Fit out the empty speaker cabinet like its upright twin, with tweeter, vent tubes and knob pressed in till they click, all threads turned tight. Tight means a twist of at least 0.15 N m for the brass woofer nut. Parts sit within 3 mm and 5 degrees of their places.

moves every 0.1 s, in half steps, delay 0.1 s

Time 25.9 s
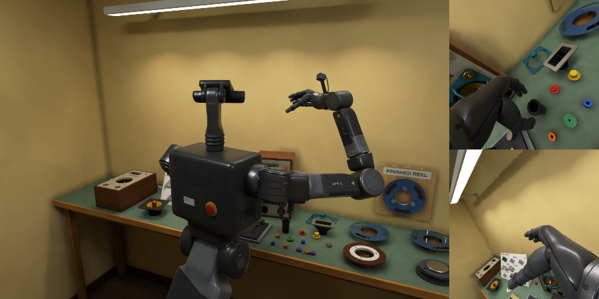C516 R566553600416539538527469591096t515488623i521606624m504606625r487607622l472604602e616611523 L571691631500600500436500423057t515489624i523418625m506417625r490460566l479461559e478665615

L498540499
L498530499
L498520499
L498510499
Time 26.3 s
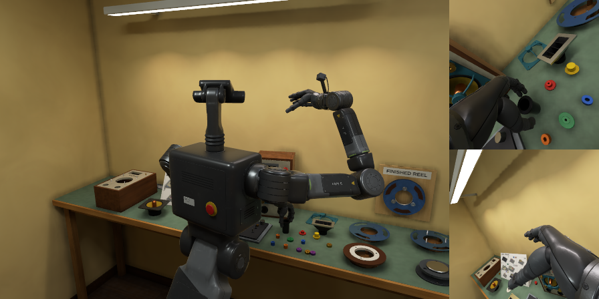C516 R566553600416539538527469591096t515488623i521606624m504606625r487607622l472604602e616611523 L571701631500600500437500423057t515489624i523418625m506417625r490460566l479461559e477667612

hold
hold
Lt500496500i500503500m500502500
Lt500491500i500508500m500508500
Lt500487500i500512500m500512500
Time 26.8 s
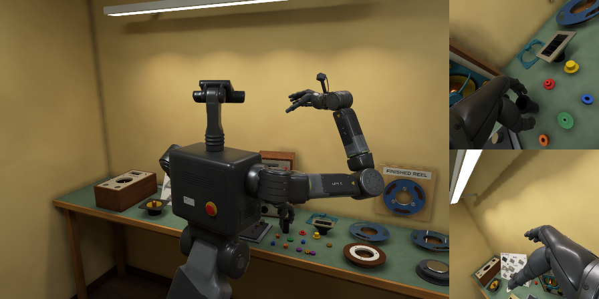C516 R566553600416539538527469591096t515488623i521606624m504606625r487607622l472604602e616611523 L571702631500600500436500423056t515489624i523418625m506417625r490460566l479461559e477667612

Lt500489500i500512500m500511500
Lt500490500i500512500m500511500
Lt500491500i500505500m500510500
Lt500502500i501500500m500504500
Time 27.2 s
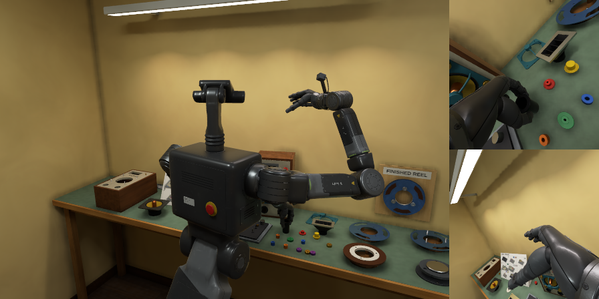C516 R566553600416539538527469591096t515488623i521606624m504606625r487607622l472604602e616611523 L571702631500600500436500423030t515476624i523432625m506431625r490460566l479461559e477667612

Lt501499499i500502499m500500499
Lt501493498i499505499m500501499r500500498l500500499
Lt501488498i499507499m500503499r500500497l500500497
Li499506499
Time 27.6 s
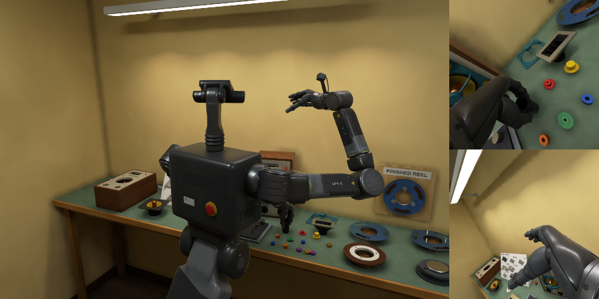C516 R566553600416539538527469591096t515488623i521606624m504606625r487607622l472604602e616611523 L571702631500600500436500423028t515476624i524433625m506433625r490460566l479461559e477667612

L496498499i499507499m500505499r500500497l501500497
Lt501490498i499507498r500500497l501499498
Lm500505498l501499498
Lt501489497r500500497l500500498
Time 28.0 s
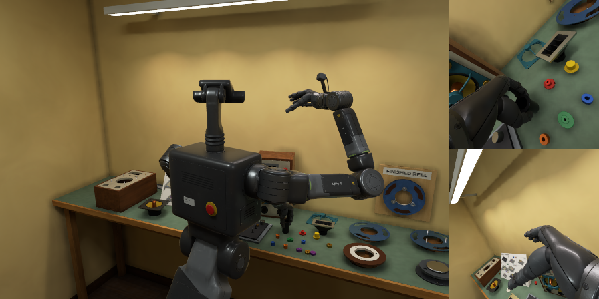C516 R566553600416539538527469591096t515488623i521606624m504606625r487607622l472604602e616611523 L571702631500600500436500423026t515475624i524434626m506433625r490460562l479461556e477667612

L497494501
L495472502t501488497r500499497l500500498
L488448504501498498500l500499498
L466432511501494498500
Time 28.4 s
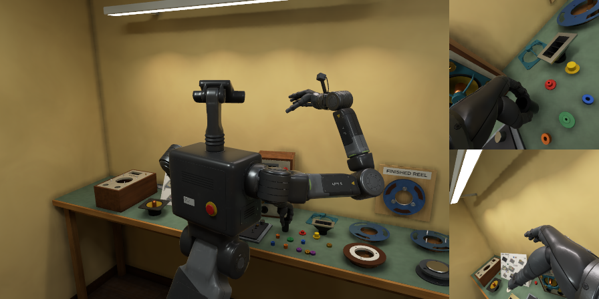C516 R566553600416539538527469591096t515488623i521606624m504606625r487607622l472604602e616611523 L570699631500600500437500423026t515475624i524434625m506434625r490460558l479460553e477667612

L439430520500488500500t501487497i499507498r499499498l500499499
L424430527499482502500e462492528
L415430528500480500500e459490530
L415432528500482500500r500498499l500499499
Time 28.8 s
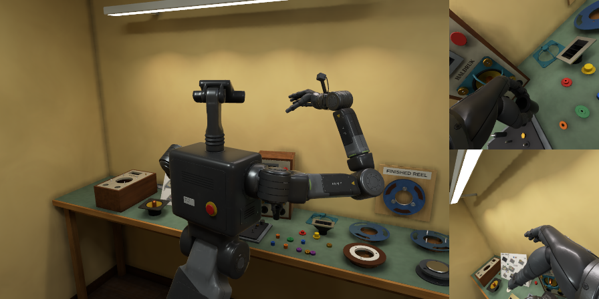C516 R566553600416539538527469591096t515488623i521606624m504606625r487607622l472604602e616611523 L556683636501600501446501416026t515475624i524434625m506434625r490459556l478459552e469665618

L412434531497480501500
L412438531499480502500
L410440530499480502500
L407444531500480500500
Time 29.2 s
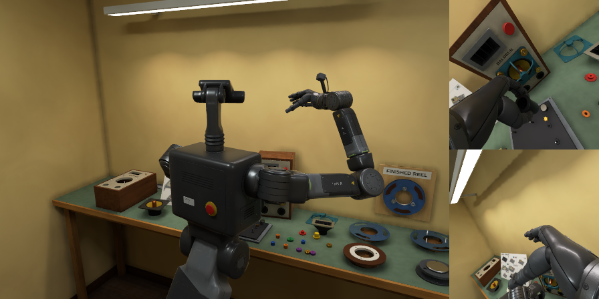C516 R566553600416539538527469591096t515488623i521606624m504606625r487607622l472604602e616611523 L539671642501600500457501410026t515475624i524434625m506434625r490457556l478458551e462664622

L405448533500480500500e449482523
L399456535499480502500e424462542
L399462535499482502500e406440552
L397468536499480502500e397440541
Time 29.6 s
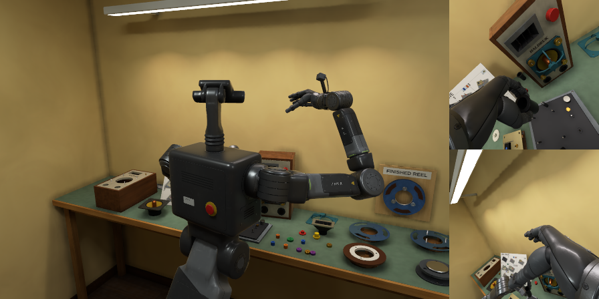C516 R566553600416539538527469591096t515488623i521606624m504606625r487607622l472604602e616611523 L519661649501600500470500405026t515475624i524434625m506434625r490457556l478458551e450659628

L397470536500480500500e395442525
L398474534500482500500e388434514
L395476535500480500500e387432500
R499498497 L397480536500480500500e393440484
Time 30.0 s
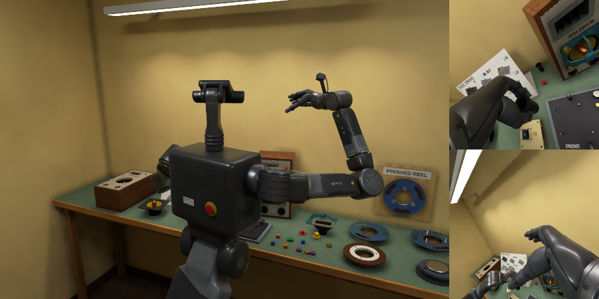C516 R566553600416539538527469591096t515488623i521606624m504606625r487607622l472604602e616611523 L497655656501600500484501401026t515475624i524434625m506434625r490457556l478458551e426646634

L396484534499480502500
L400486533499482502500
L403488532500482500500
L407488531500482500500e426464451
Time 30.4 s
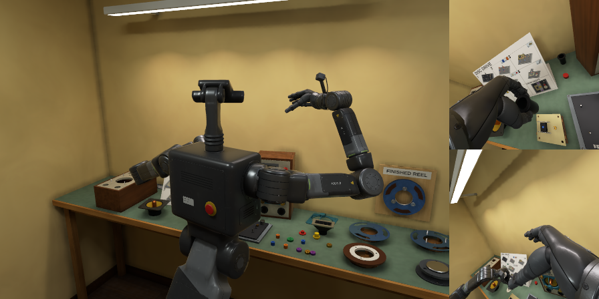C516 R566553600416539538527469591096t515488623i521606624m504606625r487607622l472604602e616611523 L476653664500600500498500400026t515475624i524434625m506434625r490457556l478458551e404633628

L409488532499484502500e449500449
L406492533499482502500e465528446
L402494534502480501500e476540444
L395494535502480501500e484544445
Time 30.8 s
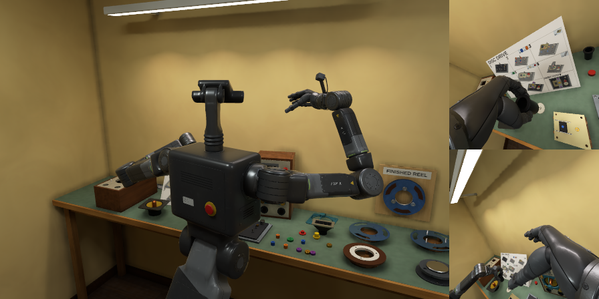C516 R566553600416539538527469591096t515488623i521606624m504606625r487607622l472604602e616611523 L456651671501600499510499401026t515475624i524434625m506434625r490457556l478458551e392631618

L393496535501480503500e490540453
L393498535499480502500e492530463
L395500535499480502500e493524467
L394498537501480503500e495514474
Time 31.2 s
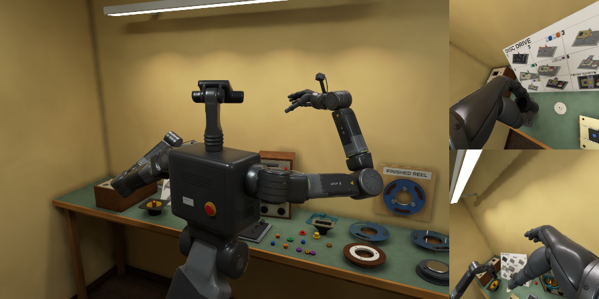C516 R566553600416539538527469591096t515488623i521606624m504606625r487607622l472604602e616611523 L433650679501600500524499403026t515475624i524434625m506434625r490457556l478458551e389639607

L397498536501480503500e494508481
L398500534500480500500e496504488
L397500536500480500500e496500494
L397500536501480503500e496494499
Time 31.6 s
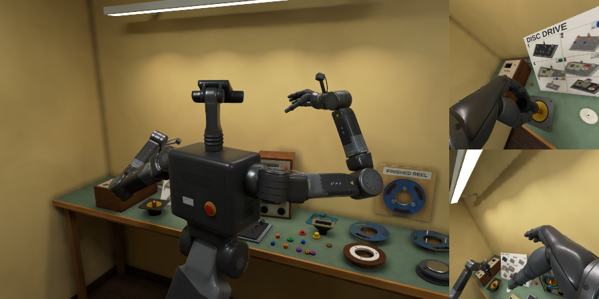C516 R566553600416539538527469591096t515488623i521606624m504606625r487607622l472604602e616611523 L411650686501600500538499408026t515475624i524434625m506434625r490457556l478458551e388641603

L397498536501480503500e497490503
L397498536501480503500e497486509
L397500536502480501500
L397500536502480501500
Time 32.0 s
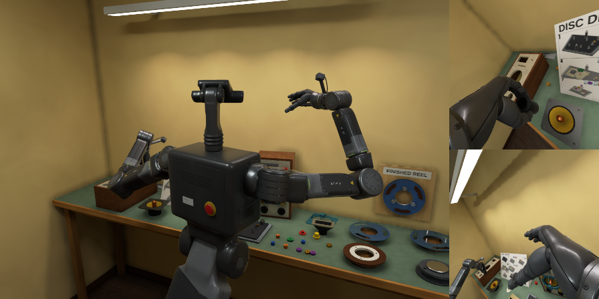C516 R566553600416539538527469591096t515488623i521606624m504606625r487607622l472604602e616611523 L386651695501600500553499415026t515475624i524434625m506434625r490457556l478458551e387638605

L399500537499480502500
L399502537499480502500
L397504536501480503500
L401512536501480503500
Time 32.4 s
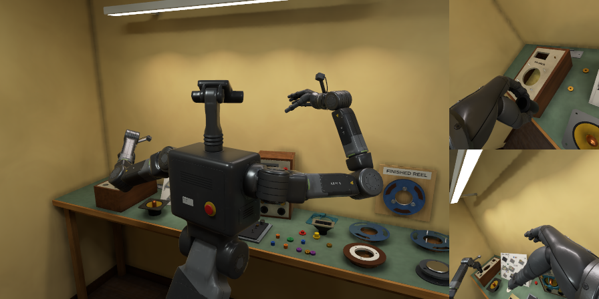C516 R565553600416539538527469591096t515488623i521606624m504606625r487607622l472604602e616611523 L366652702501600499563499422026t515475624i524434625m506434625r490457556l478458551e387633609

L408522534501480503500
L423526529502482501500
L443522521502484501500
L465512513501490503500
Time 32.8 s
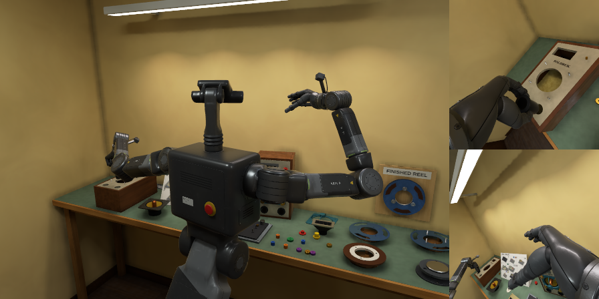C516 R565553600416539538527469591096t515488623i521606624m504606625r487607622l472604602e616611523 L346658709501600499573498432026t515475624i524434625m506434625r490457556l478458551e389622619

L486502503
L498498499
hold
hold
L502510494505500493500
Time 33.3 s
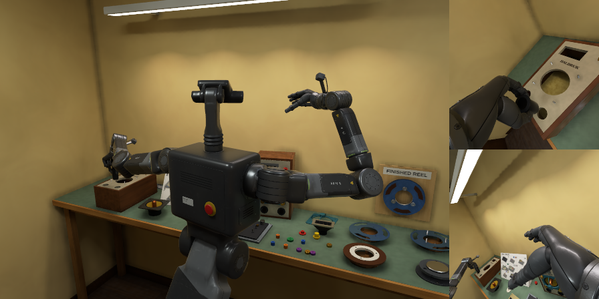C516 R566553600416539538527469591096t515488623i521606624m504606625r487607622l472604602e616611523 L344658710500600500575499433026t515475624i524434625m506434625r490457556l478458551e390620620

L504522489509500486500
L504530484513500481500
L503528486513500481500
L502526488510500485500
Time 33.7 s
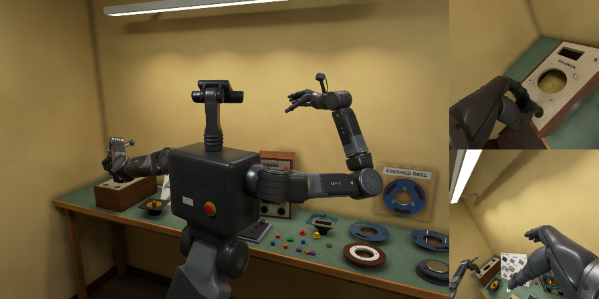C516 R566553600416539538527469591096t515488623i521606624m504606625r487607622l472604602e616611523 L345663708509599506574497433026t515475624i524434625m506434625r490457556l478458551e389625617

L503524493507500488500
L502518494
L501514496501500498500
L500508496
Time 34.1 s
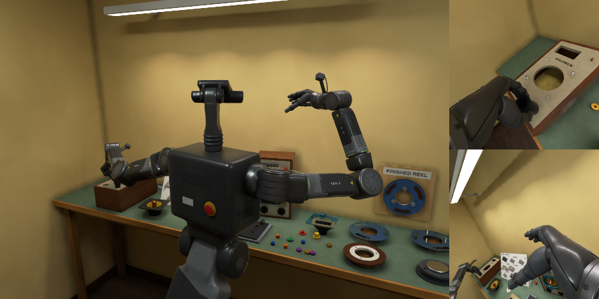C516 R565553600416539538527469591096t515488623i521606624m504606625r487607622l472604602e616611523 L345668707518598511574494433026t515475624i524434625m506434625r490457556l478458551e390630615

L500504496497500501500
L504504500493500506500
L507504505490500509500
L511506506487500512500
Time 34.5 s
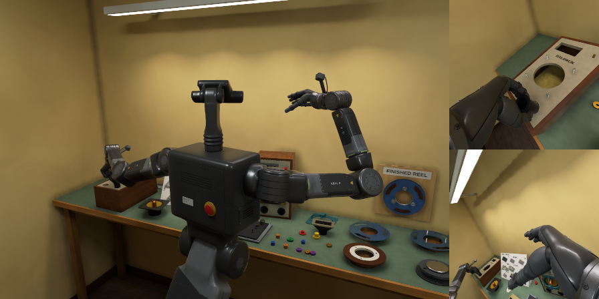C516 R565553600416539538527469591096t515488623i521606624m504606625r487607622l472604602e616611523 L345670707516598509574494433026t515475624i524434625m506434625r490457556l478458551e390630616

L511510506484500513500
L509518503488500510500
L506528500492500505500t502489498m499506498
L504538500495500502500
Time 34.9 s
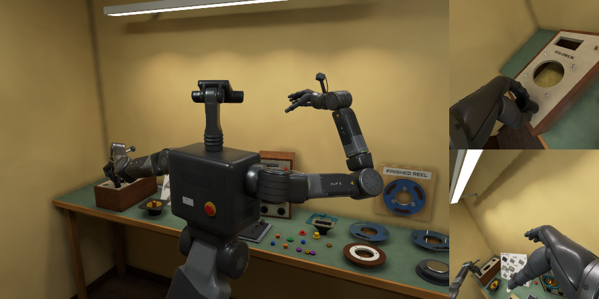C516 R566553600416539538527469591096t515488623i521606624m504606625r487607622l472604602e616611523 L346671708507600500575494434026t514474624i524434625m506433625r490457556l478458551e391626619

L503544497
L506536496
Lt502491498i499509498m501510497
Lt504489498m501507498
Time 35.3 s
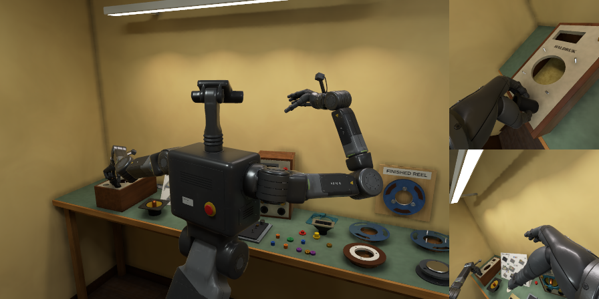C516 R565553600416539538526468591096t515488623i521606624m504606625r487607622l472604602e616611523 L346676708506600498575494434026t513474624i524434625m505433625r490457556l478458551e393627621

hold
hold
hold
L506514496
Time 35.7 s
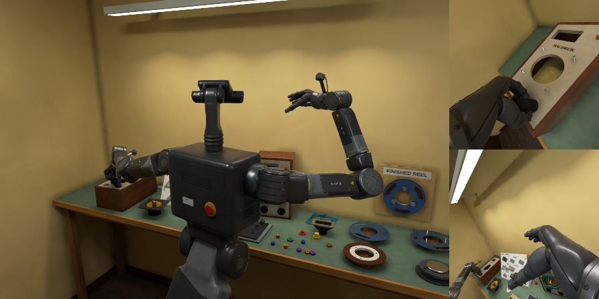C516 R566553600416539538527468591096t515488623i521606624m504606625r487607622l472604602e616611523 L346676709506600498574494434026t514474624i524434625m506433625r490457556l478458551e393627621

hold
hold
hold
hold
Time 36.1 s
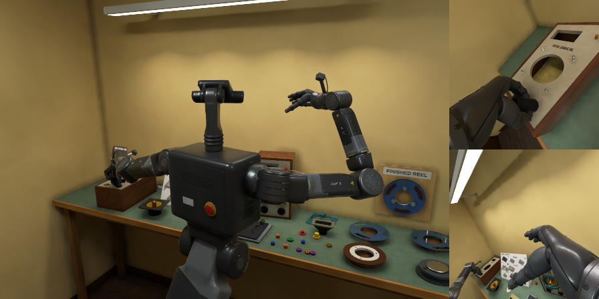C516 R566553600416539538527469591096t515488623i521606624m504606625r487607622l472604602e616611523 L346676709506600499574495433026t515475624i524434625m506433625r490457556l478458551e393627621

hold
hold
hold
hold
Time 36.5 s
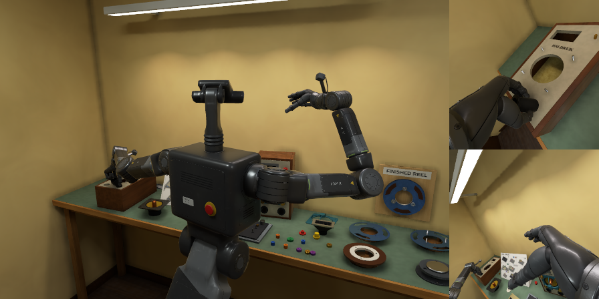C516 R566553600416539538527469591096t515488623i521606624m504606625r487607622l472604602e616611523 L346676709506600499574495433026t515475624i524434625m506433625r490457556l478458551e393627621

hold
hold
hold
L501506492498500499500t500488497
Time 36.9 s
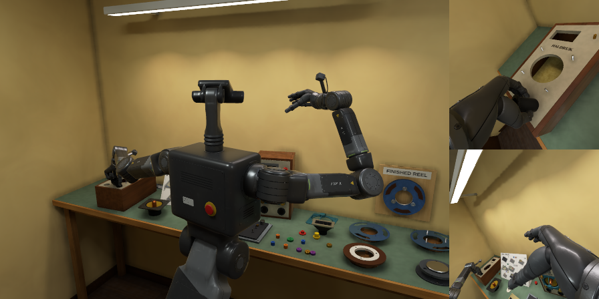C516 R566553600416539538527469591096t515488623i521606624m504606625r487607622l472604602e616611523 L346676709506600499574495433026t516475624i524434625m506433625r490457556l478458551e393627621

L501498492499498502500
L502498494496498505500
L503498497492500510500
L505498498489500513500
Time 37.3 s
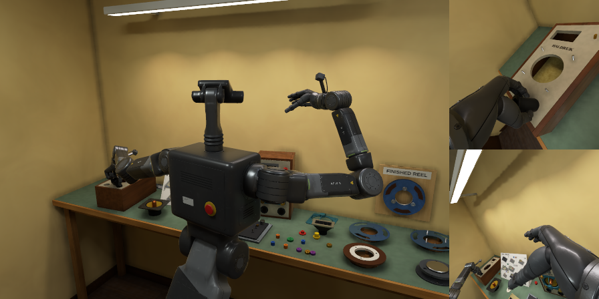C516 R565553600416539538527469591096t515488623i521606624m504606625r487607622l472604602e616611523 L346675709504600497575496434026t516475624i525434625m506433625r490457556l478458551e393627621

L505498498486500514500
L507498498486500514500
L506498500486500516500t499489497
L508500501485500518500
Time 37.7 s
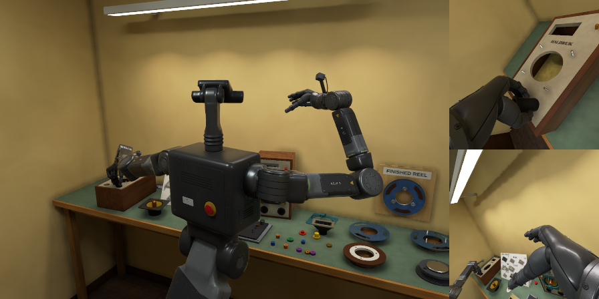C516 R566553600416539538527469591096t515488623i521606624m504606625r487607622l472604602e616611523 L347675709495599489575497434026t516475624i524433625m506433625r490457556l478458551e394625623

L506500500486500516500
L506502500488500515500
L506500500489500511500
L505500498493500508500
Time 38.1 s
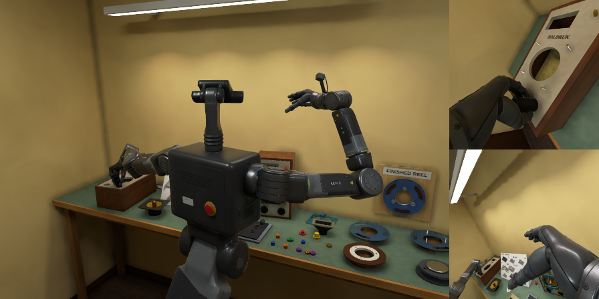C516 R566553600416539538527469591096t515488623i521606624m504606625r487607622l472604602e616611523 L347676710483596480576499435026t515475624i524434625m506433625r490457556l478458551e399624628

L503500497496500505500
L501500496
hold
hold
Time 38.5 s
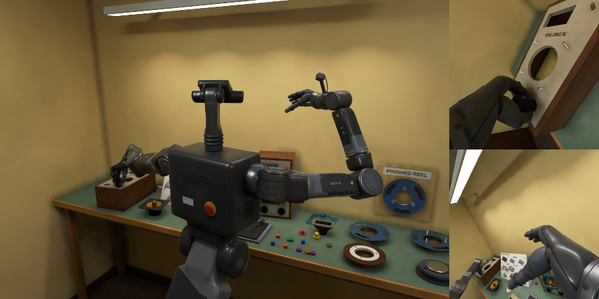C516 R566553600416539538527469591096t515488623i521606624m504606625r487607622l472604602e616611523 L348676710479595476576500435026t515475624i524434625m506433625r490457556l478458551e401624630

Lt499494499i499504499m500503499
Lt501500500i500500501m500501500
Lt500501500i500499500m500499500
Lt500502500i500498500m500498500
hold
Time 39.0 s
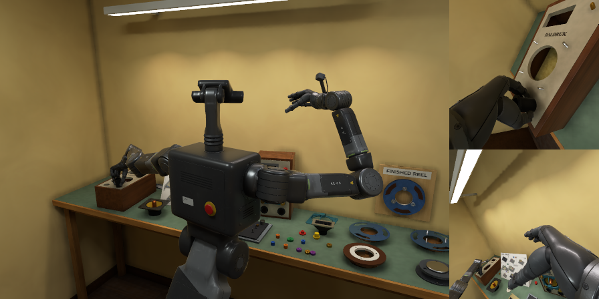C516 R566553600416539538527469591096t515488623i521606624m504606625r487607622l472604602e616611523 L348676710480595476576500435029t516476624i525432626m506432625r490457556l478458551e401624630

hold
Lt500502500i500498500m500498500
Lt500501500
Li500497500m500497500r500501502l500501501
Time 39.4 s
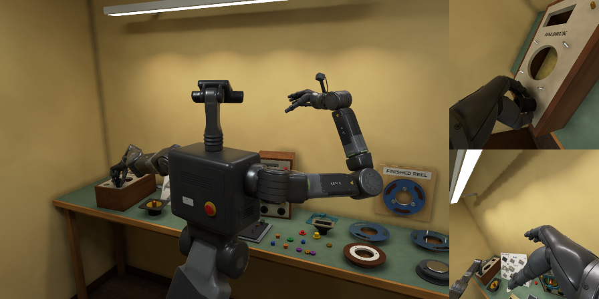C516 R566553600416539538527469591096t515488623i521606624m504606625r487607622l472604602e616611523 L348676710480595476576500435034t516478624i525430626m506430625r490457556l478458551e401624630

hold
Ll500501501
Lr500500502l500500501
Ll501500501
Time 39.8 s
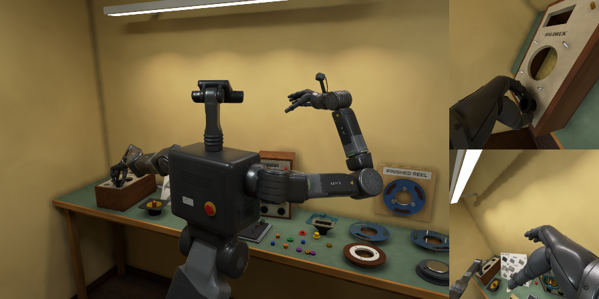C516 R566553600416539538527469591096t515488623i521606624m504606625r487607622l472604602e616611523 L348676710480595476576500435036t516478624i524428626m506428625r490458558l478459552e401624630

Ll501500501
Lr500500502l501500502
hold
Lt500503500i500497500m500497500
Lt499506500i499494500m500494500r500502503l500500502
Lr500502503l500500502
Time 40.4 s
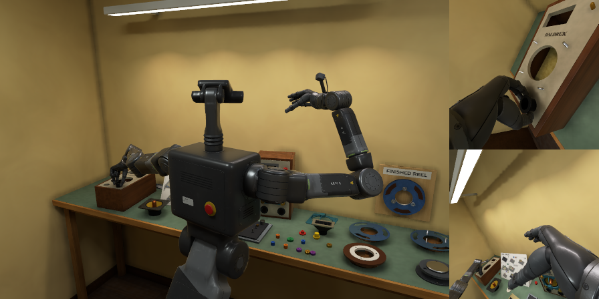C516 R566553600416539538527469591096t515488623i521606624m504606625r487607622l472604602e616611523 L348676710480595476576500435038t516480624i524426626m506426625r490458561l478459554e401624630

Lr500502503
Lr500500502l500500502
Lr500500502
Lr500500502
Ll500501501
L501492496
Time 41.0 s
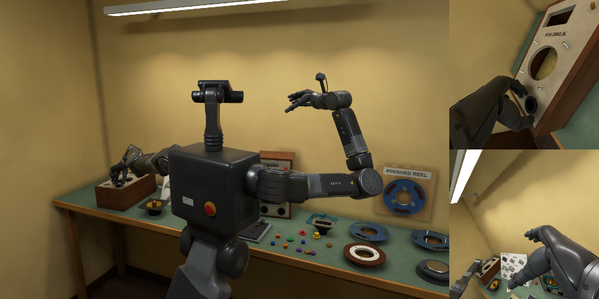C516 R566553600416539538527469591096t515488623i521606624m504606625r487607622l472604602e616611523 L348676710480595476576500435048t515484624i524422626m506422625r490460565l478459558e401624630

L503472497
L503450499l501500501
L504442500l501500501
L506452500
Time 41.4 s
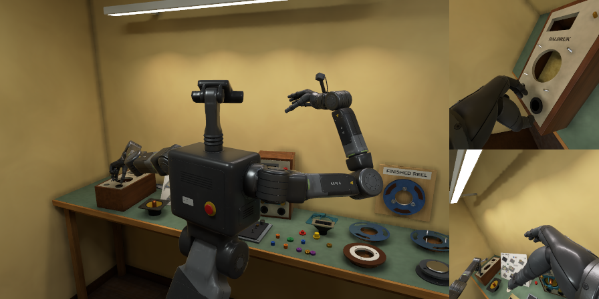C516 R566553600416539538527469591096t515488623i521606624m504606625r487607622l472604602e616611523 L348670710480595476576500435048t515484624i524422626m506422625r490460566l478460559e400622630

L503470499l500501501
hold
L501498496
hold
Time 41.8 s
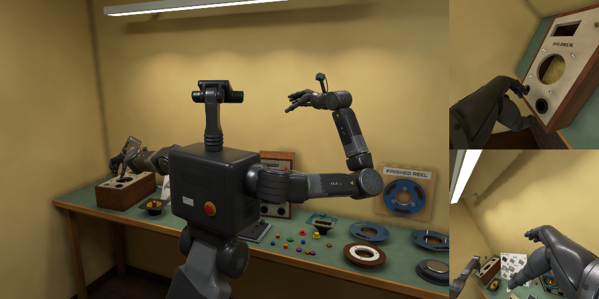C516 R566553600416539538527469591096t515488623i521606624m504606625r487607622l472604602e616611523 L348665711480595476576500435048t515485624i524422626m506422625r490460566l479461560e400620630

hold
L503496497
hold
Rm500499500
Ri498500500m500485500r500492501l500499501
Ri496500500m500453485r500462496l502480507
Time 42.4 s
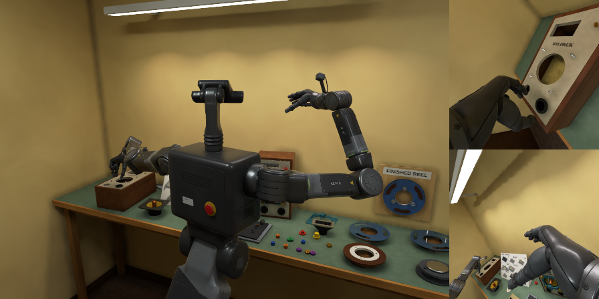C516 R566553600416539538527469591096t515488623i521606624m504606625r487607622l472604602e616611523 L348665711480595476576500435048t515485624i524422626m506422625r490460566l478461560e399620630

Ri495500500m501445465r502437471l505448498
Rm502457453r502446450l507437471
Ri498500500m502481464r502472451l505458452
Rr501495472
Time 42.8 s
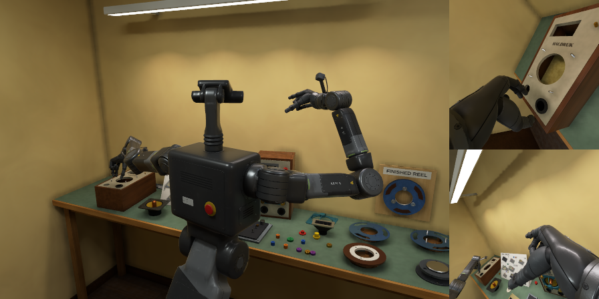C516 R566553600416539538527469591072t515488623i516604624m505546585r489541584l478543590e616611523 L348665711480595476576500435048t515485624i524422626m506422625r490460566l478461560e399620630

Rm501499494l500500482
Rm500500498r500501497
Rr500500498l501500498
R499496497499498504500r500500499
R495494496497496514500
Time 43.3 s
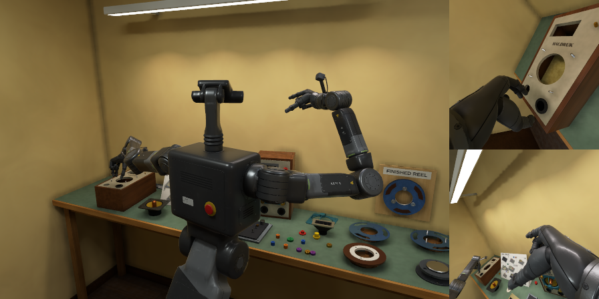C516 R566553600416539538527469591072t515488623i516605624m506544575r490540567l478539561e616611523 L348665711480595476576500435048t515485624i524422626m506422625r490460566l478461560e399620630

R489490494497492525500e497510501
R485486494496490533500e498514499
R486480493495488543500e497516501
R486476491490484554500e494526504
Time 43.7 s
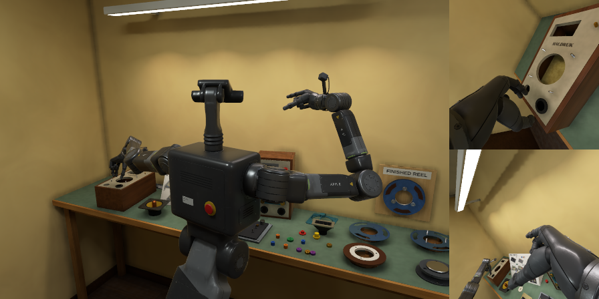C516 R563550599408523532526477594072t515488623i516605624m506544575r490540566l479539560e615615523 L348665711480595476576500435048t515485624i524422626m506422625r490460566l478461560e399620630

R489472489488478562500e492532505
R494466487484474571500e492532505
R507466488481472580500e490538503
R519464488475468589500e489542502
